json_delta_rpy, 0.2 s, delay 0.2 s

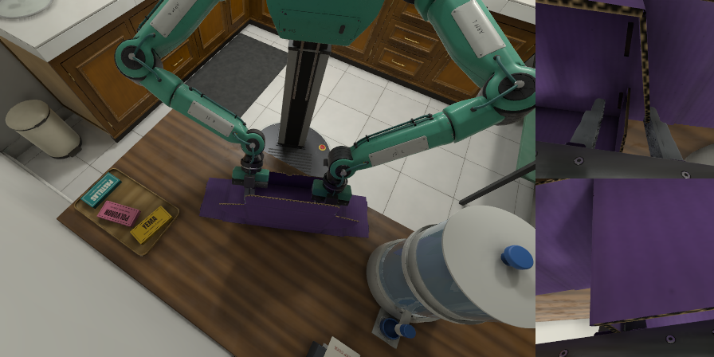R 618 -139 38, 67 2 -74, -3 100 0, 3. L 614 105 38, 39 -2 -92, 3 100 -1, 45. Base. Camera 910 -56 806, -46 -4 -89, -14 99 3

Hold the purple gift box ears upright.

{"right": {"grip": 0.00}, "left": {"position": {"x": -4.8, "y": 0.9, "z": 2.3}, "rotation": {"roll": 0.0, "pitch": 1.6, "yaw": 1.0}, "grip": 0.46}}
